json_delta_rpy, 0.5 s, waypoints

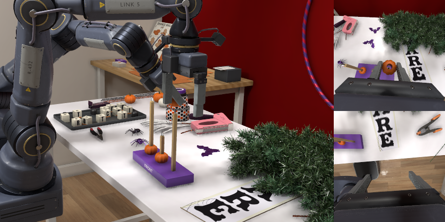R 321 -501 302, 0 0 -100, 0 -100 0, 110. L 454 -280 250, 64 -5 -76, -8 -100 0, 40. Base. Camera -254 -1316 571, 53 80 -27, 84 -54 3

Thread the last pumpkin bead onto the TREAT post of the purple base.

{"right": {"position": {"x": -0.1, "y": 0.0, "z": 0.0}, "rotation": {"roll": -0.1, "pitch": -0.1, "yaw": 0.0}}, "left": {"position": {"x": 0.0, "y": 1.1, "z": -54.9}, "grip": 0.34}}
